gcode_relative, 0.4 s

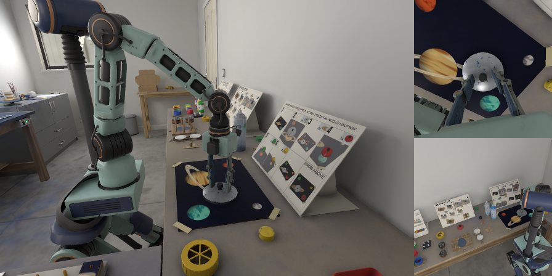R 389 -135 865, 0 1 -100, 72 -69 -1, 51. Base. Camera 252 -743 1256, 15 93 -34, 99 -17 -3

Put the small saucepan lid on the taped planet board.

G91 G1 X0.1 Y0.2 Z-0.4 A0.0 B0.0 C-0.5 S10.8
